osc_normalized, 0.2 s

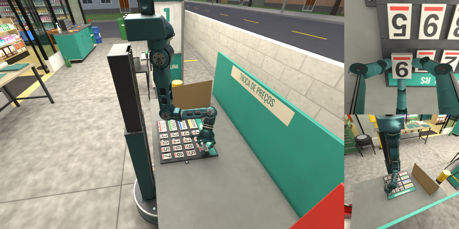R 300 -164 37, 0 0 -100, 49 87 0, 43, tips 0 -30 152, 27 16 152, -25 14 152. Base. Camera 17 -808 819, 10 79 -60, 99 -15 -2

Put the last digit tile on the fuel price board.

[-0.011, -0.020, -0.008, 0.013, -0.005, -0.017, 0.62, 0.000, 0.000, 0.000, 0.000, 0.000, 0.000, 0.000, 0.000, 0.000, 0.000, 0.000, 0.000]
